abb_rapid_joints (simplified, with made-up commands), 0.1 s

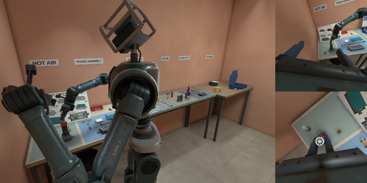R joints 66 52 -82 107 50 -70 -121, 519 -225 182, 44 0 -90, 2 -100 0, 22. L joints 27 35 11 127 -87 81 -43, 422 175 471, 44 -86 -25, -85 -31 -43, 110. Torso joints 509. Base. Camera 92 691 637, -11 -95 -29, -99 12 0
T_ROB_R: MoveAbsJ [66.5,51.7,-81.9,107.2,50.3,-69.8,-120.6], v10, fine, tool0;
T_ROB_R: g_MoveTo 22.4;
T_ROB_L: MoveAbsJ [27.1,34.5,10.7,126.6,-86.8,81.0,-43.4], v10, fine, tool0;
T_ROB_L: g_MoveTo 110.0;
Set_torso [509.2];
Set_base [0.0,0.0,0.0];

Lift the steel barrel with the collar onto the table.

T_ROB_R: MoveAbsJ [67.4,52.0,-81.4,107.9,51.4,-70.9,-120.9], v40, fine, tool0;
T_ROB_R: g_MoveTo 12.6;
T_ROB_L: MoveAbsJ [27.1,34.5,10.8,126.6,-86.8,81.0,-43.4], v10, fine, tool0;
Set_base [-0.1,0.0,0.0];
